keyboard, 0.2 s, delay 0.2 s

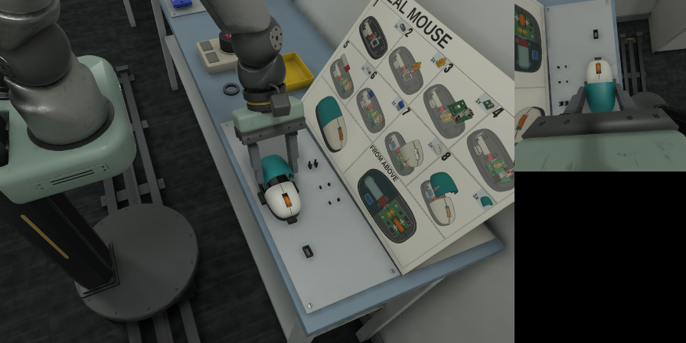R 38 502 374, 16 89 -43, -94 0 -35, 54. Camera 558, 1 80 59, 100 -1 0

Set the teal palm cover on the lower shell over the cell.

> x3
